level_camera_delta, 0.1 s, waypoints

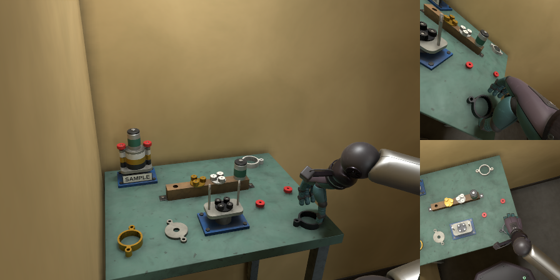R 278 540 721, 0 100 0, -23 0 97, 64, tips 14 7 125, 22 86 126, 4 86 126, -12 87 122, -28 89 109. Base. Camera 585, 1 43 90, 100 -2 0

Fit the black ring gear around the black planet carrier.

R500500500500500500501t500500500i500500500m500500500r500500500l500500500 B500499500
